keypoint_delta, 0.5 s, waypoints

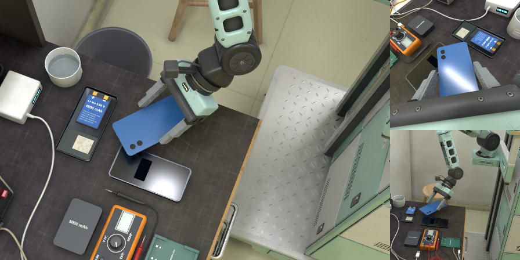R -8 1102 436, -63 69 -35, -49 0 87, 75. Camera 1161, 6 93 35, 100 -6 0

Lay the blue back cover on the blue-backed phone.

R419503531607497470539499388
